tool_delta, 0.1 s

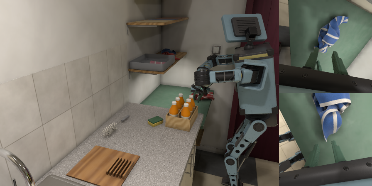R 488 783 1802, -15 96 -22, -82 0 57, 33. L 450 688 1656, -33 89 31, -85 -42 30, 36. Base. Camera 1659, -1 36 93, 100 2 0

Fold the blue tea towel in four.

R501501509500500500500 L500500500 B500500500
